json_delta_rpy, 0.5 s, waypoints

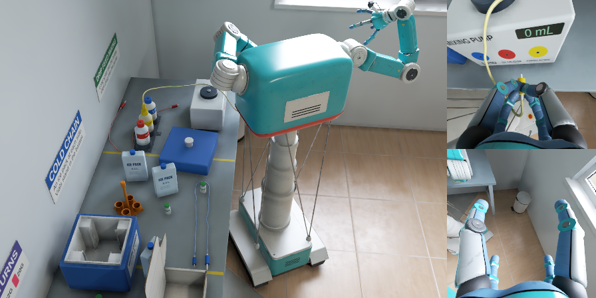R 178 -438 411, 67 34 -67, 18 -94 -29, 126, tips 0 -73 123, 72 0 123, 0 72 123, -72 0 123. L 289 83 83, 16 70 -70, 93 13 35, 3, tips 0 3 121, 6 0 122, 0 -13 121, -15 0 122. Base. Camera -1317 828 1485, 66 -27 -70, -37 -93 0

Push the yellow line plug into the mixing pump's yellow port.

{"right": {"position": {"x": 0.4, "y": 0.7, "z": 0.0}, "rotation": {"roll": 0.0, "pitch": 0.1, "yaw": 0.0}, "ring": {"ring_x": 0.1, "ring_y": 0.0, "ring_z": 0.0}}, "left": {"position": {"x": 28.3, "y": 10.4, "z": -14.4}, "rotation": {"roll": 1.9, "pitch": -0.8, "yaw": -1.6}, "grip": 0.00, "thumb": {"thumb_x": 0.0, "thumb_y": -12.0, "thumb_z": -8.0}, "index": {"index_x": -21.0, "index_y": 0.0, "index_z": -15.0}, "middle": {"middle_x": 1.0, "middle_y": 19.0, "middle_z": -11.0}, "ring": {"ring_x": 19.0, "ring_y": -1.0, "ring_z": -11.0}}}
